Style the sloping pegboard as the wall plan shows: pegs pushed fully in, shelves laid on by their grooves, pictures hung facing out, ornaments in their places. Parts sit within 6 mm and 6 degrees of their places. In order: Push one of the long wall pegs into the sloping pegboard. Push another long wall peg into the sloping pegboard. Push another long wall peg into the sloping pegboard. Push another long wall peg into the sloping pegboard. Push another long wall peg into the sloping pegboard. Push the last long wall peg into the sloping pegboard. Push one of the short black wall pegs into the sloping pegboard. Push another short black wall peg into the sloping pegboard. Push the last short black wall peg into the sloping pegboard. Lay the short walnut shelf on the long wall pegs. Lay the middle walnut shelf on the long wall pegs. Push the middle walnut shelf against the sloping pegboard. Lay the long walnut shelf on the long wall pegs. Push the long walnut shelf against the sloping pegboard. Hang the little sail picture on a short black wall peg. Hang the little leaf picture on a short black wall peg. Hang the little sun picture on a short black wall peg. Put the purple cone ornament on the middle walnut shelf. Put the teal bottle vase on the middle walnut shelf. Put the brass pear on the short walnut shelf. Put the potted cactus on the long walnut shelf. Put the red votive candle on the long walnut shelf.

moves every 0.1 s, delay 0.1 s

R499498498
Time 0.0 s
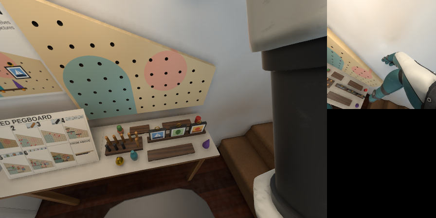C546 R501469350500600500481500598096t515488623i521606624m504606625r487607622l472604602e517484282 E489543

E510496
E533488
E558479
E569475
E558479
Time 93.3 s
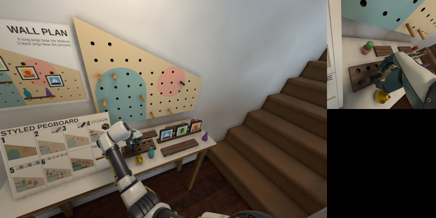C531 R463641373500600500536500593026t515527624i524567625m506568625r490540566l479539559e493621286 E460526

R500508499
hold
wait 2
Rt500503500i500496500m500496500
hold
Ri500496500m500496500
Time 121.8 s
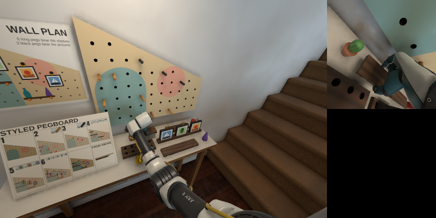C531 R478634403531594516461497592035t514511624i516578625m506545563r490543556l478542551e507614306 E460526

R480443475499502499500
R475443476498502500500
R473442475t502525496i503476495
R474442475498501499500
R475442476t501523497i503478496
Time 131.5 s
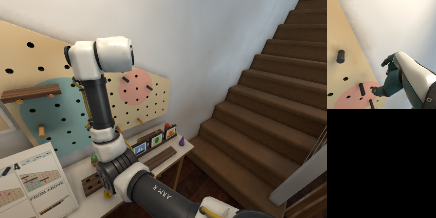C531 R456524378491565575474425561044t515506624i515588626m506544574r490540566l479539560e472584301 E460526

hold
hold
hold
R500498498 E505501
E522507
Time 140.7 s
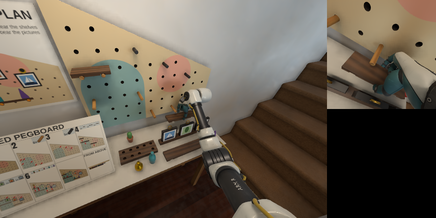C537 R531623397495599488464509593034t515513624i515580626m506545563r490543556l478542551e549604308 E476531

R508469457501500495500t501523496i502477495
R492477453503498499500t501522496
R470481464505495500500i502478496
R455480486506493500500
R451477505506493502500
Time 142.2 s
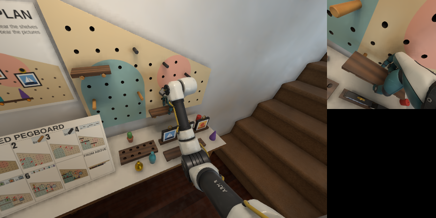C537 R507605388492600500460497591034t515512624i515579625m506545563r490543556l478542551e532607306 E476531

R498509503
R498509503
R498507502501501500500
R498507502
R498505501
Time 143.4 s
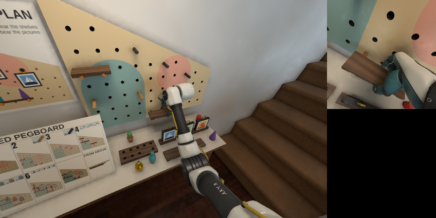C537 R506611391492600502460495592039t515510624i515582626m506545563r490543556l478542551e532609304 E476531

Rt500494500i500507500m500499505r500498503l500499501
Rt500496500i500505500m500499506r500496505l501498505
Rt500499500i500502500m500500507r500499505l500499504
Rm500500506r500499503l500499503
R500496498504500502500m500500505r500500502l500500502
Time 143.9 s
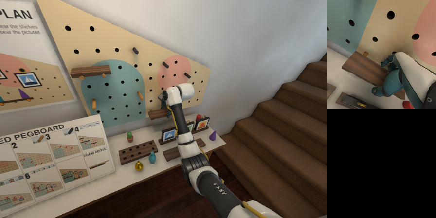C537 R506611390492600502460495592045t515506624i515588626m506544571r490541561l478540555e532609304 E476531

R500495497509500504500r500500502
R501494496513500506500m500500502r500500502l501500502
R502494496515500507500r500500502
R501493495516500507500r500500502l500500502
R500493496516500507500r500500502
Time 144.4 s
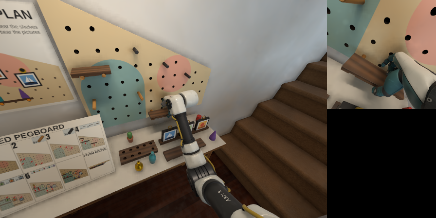C537 R506609390481595524462470588045t515506624i515588626m506544574r490540564l479539558e540618295 E476531

R500494497516500507500r500500502
R500495498516499508500
R500495499516500508500
R499495499516500507500l501499501
R499495499516500507500
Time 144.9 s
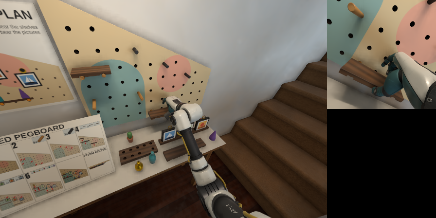C537 R506606391468579553469439573045t515505624i515588626m506544574r490540566l479539560e548625285 E476531

R499496499516500507500t501501500
R499497499513500506500
R499497499510500504500t501502500
R499497499505500502500
R499498499502500501500t500501500
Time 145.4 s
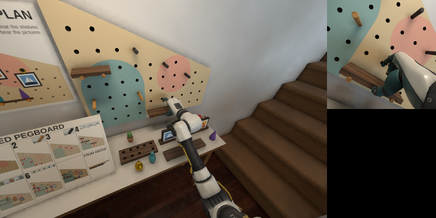C537 R505605391463566565474425561044t515506624i515588626m506544574r490540566l479539560e551628278 E476531

hold
R500499499
R500498498
R502495493t499500500
R504492487
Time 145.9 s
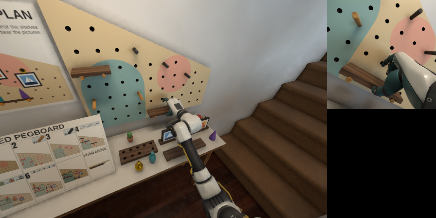C537 R506604390463565566474425560044t515507624i515588626m506544574r490540566l479539560e552628277 E476531

R506492485
R505492487
R502494492
hold
hold
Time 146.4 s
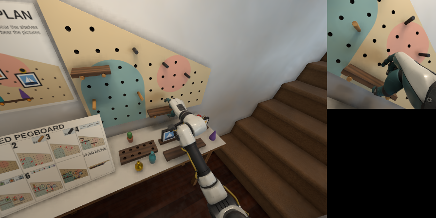C537 R508602386463565566474425560044t515507624i515588626m506544574r490540566l479539560e556628275 E476531

hold
hold
B498503500
B493512500
B486525501
B480535502
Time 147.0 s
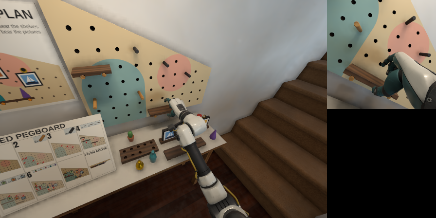C537 R507602385462566565474425561044t515507624i515588626m506544574r490540566l479539560e556628275 E476531

B477540502
B476541501
R501500500 B479535501
B485525501
B492513501
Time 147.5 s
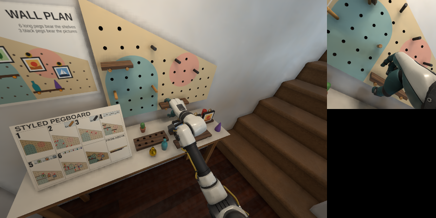C537 R508601386463565566474424560044t515507624i515588626m506544574r490540566l479539560e558629277 E476531

hold
hold
hold
hold
hold
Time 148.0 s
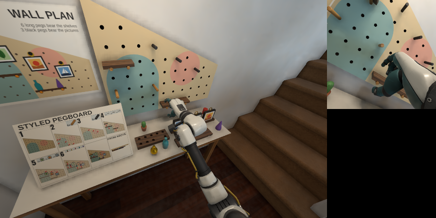C537 R508602386463566566474425561044t515507624i515588626m506544574r490540566l479539560e556628275 E476531

hold
hold
hold
hold
hold
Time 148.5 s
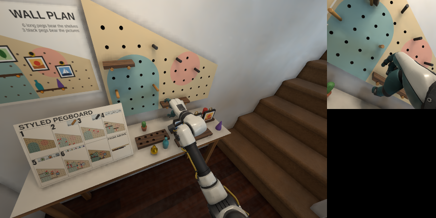C537 R508602386463566566474425560044t515507624i515588626m506544574r490540566l479539560e556628275 E476531

E497498
E487491
E477483
E475482
hold
hold
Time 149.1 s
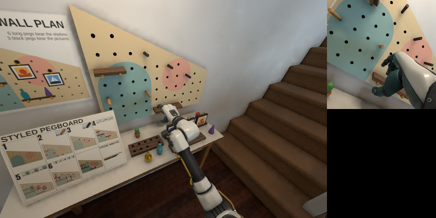C533 R494603385457565562469425558044t515507624i515588626m506544574r490540566l479539560e552630279 E471528

hold
hold
hold
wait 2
R505504497497499497500
R512512495493498494500
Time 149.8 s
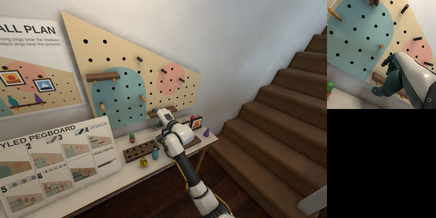C533 R493605385458569559465427560044t515507624i515588626m506544574r490540566l479539560e553630280 E470527

R520520493488496491500
R526526492484495488500
R533530494481495487500
R537533496480496487500
R541533499479498489500
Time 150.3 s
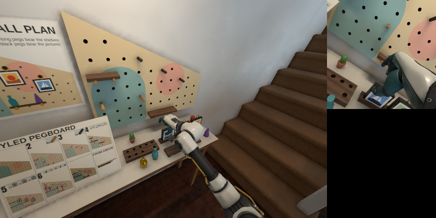C533 R508621381469589534449455573044t515507624i515588626m506544574r490540566l479539560e574619284 E470527

R544532503478499492500
R546531507479501495500
R546529509480502499500
R544527509482503502500
R539524507484503504500
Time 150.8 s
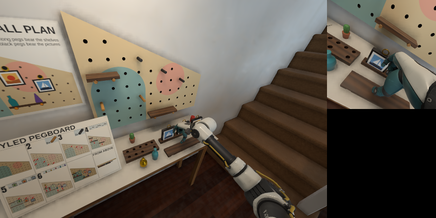C533 R535640384474597495449491586044t515507624i515588626m506544574r490540566l479539560e587604290 E470527

R526519503487503505500
R514512501491502505500
R505506500
R501501499499501500500
hold
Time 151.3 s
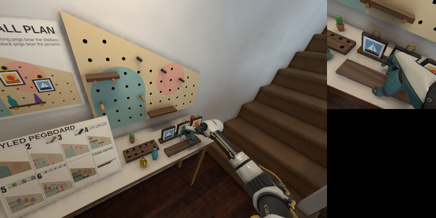C533 R540645385469594485452497588044t515507624i515588626m506544574r490540566l479539560e587603292 E470527

hold
R500505499
R500513499
R500516498
R500516498
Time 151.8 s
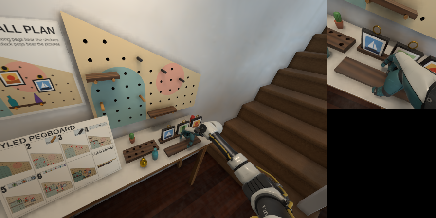C533 R540650384469594485452498588044t515507624i515588626m506544574r490540566l479539560e585605292 E470527

R500513499
R499510499
R499505499
hold
R500499498
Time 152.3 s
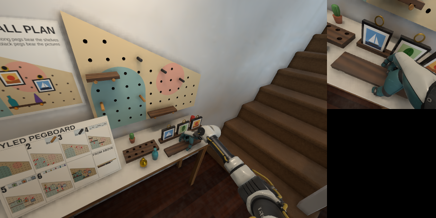C533 R540656385469594486452498588044t515507624i515588626m506544574r490540566l479539560e582608292 E470527

hold
Rt500505500i500495500
Rt500502500i500499500
Rt501513500i501489500m500500498r500500498l500501498
Rt501525497i502478497m500500497r500500497l500500497
Rt502533494i503469494m500500497r500500497l501500497
Rm500500497r500500497l501500497
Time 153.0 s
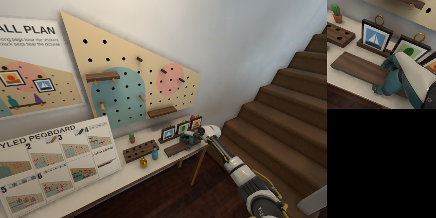C533 R540656384469594485452498588034t516513625i515580626m506544572r490540564l479539558e582608292 E470527

R499498499t502533492i503469492m500500497r500500497
R499491499m500500497r500500497l500500498
R499484499m500500497r500500497l500500498
R500480499t502531493i503470493m500500497l500501498
R500482499t502527494i503473494m500500497r500501497l500501498
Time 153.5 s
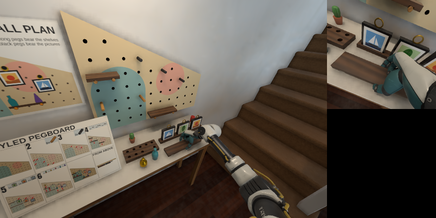C533 R540652384469594485452498588033t515514625i515580625m506544567r490540560l479539554e585606291 E470527

R500488499t501524495i502476495m500500497l500501498
Rt501521496i501480496m500500497
Rt501520497i501481497m500501498r500501499l500501499
Rt501519497i501482497l500501499
R499496499i502482498r499501499
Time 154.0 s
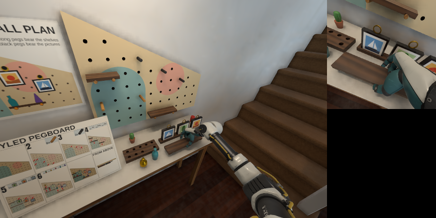C533 R540649384469594486452498588034t515513624i514581625m506545563r490542557l478541551e586604292 E470527

R496487499499498500500t501520497i502481497r499501499
R491476499498497499500t502522496i503478496
R482465498497496498500t502525495i503475495r500501499
R472458497497496498500t502526495i503474495
R464454496498496499500
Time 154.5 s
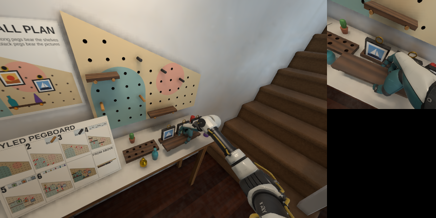C533 R533636384472594480447502585034t515514624i516581625m506545563r490543556l478542551e581603297 E470527

R460455495498496500500
R458455495499497501500
R457456496501499501500
R457457495502500501500
R456457494502500501500
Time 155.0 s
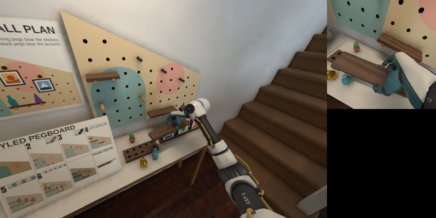C533 R511613382471594479444501583034t515514624i516581625m506545563r490543556l478542551e563606306 E470527

R457457493502501502500
R457456492502502502500t502525495i502475495
R458456492503502502500
R458455491503502502500
R459455491503503502500
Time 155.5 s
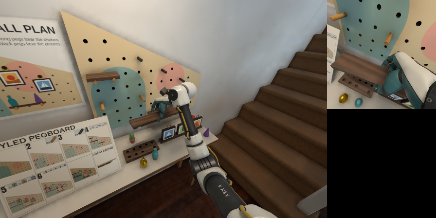C533 R488591379468593484447496585034t515514624i515581625m506545563r490543556l478542551e536604313 E470527

R458455493503503502500
R456457497502503501500
R454462500501502501500
R453473504500502500500
R455484508499501498500i502476496
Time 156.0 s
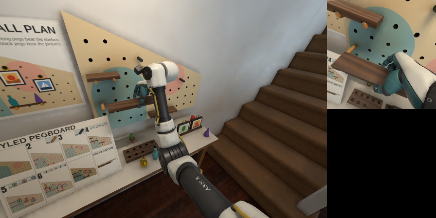C533 R465571379465593488451493587034t515514624i515581625m506545563r490543556l478542551e507590315 E470527

R465495508498500497500
R478502506498500497500
R491503503
hold
R500498499
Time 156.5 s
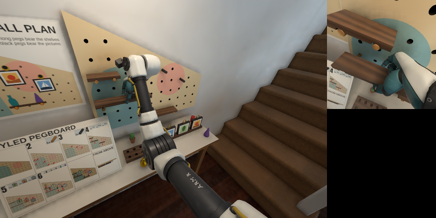C533 R454571382468594485451497587034t515514624i515581625m506545563r490543556l478542551e499582314 E470527

hold
R499499499
R498503501
R497508503501501500500
R496510503
R497509503
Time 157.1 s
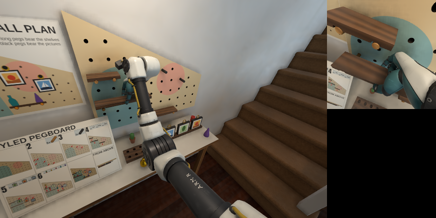C533 R453574383468594486452497588034t515514624i515581625m506545563r490543556l478542551e498584313 E470527

R498507502
R498506502
R499503500
hold
hold
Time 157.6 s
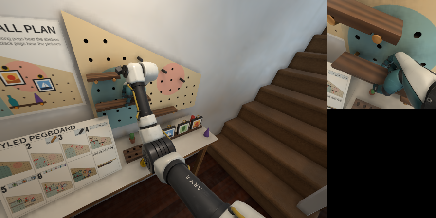C533 R453578385468594486452496588034t515514624i515581625m506545563r490543556l478542551e499585313 E470527

hold
Rt501513499i501487499
Rt500501500i500500501
Rt500498500i500502500
Rt500496500i500504500
Rt500492500i500506500m500499503r500499502l500499501
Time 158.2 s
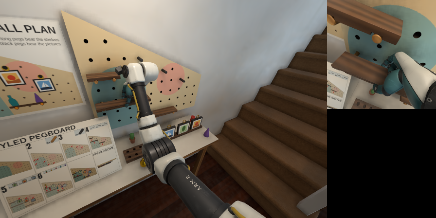C533 R453578385468594487452496588037t515512624i515583626m506545563r490543556l478542551e499585313 E470527

Ri500506500m500499507r500497503l501497503
Rt500496500i500501500m500498507r500498506l501498505
Rt500499500m500500506r500499504
Rt500501500m500500505r500500503l500500502
Rr500500502l500501503
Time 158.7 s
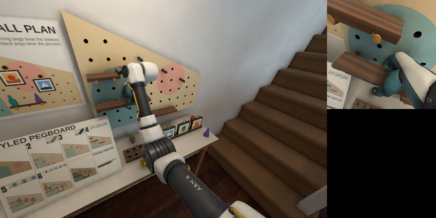C533 R453578385468594486452497588045t515505624i515587626m506543571r490540561l479539556e499585313 E470527

Rr500500502l500500504
Rr500500502l500500503
R500498498502500502500r500500502
R500496497506500504500r500500502
R501495496510500505500r500500502
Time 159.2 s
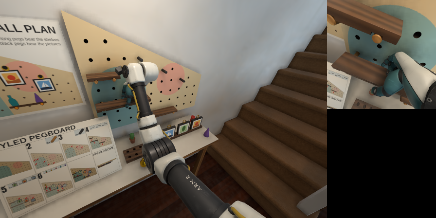C533 R453578385466593488452494588044t515506624i515587626m506543574r490540565l478539559e499588312 E470527

R501494496513500507500
R501494496515500508500
R501494496515500509500
R500494496515500509500
R500494498515500509500
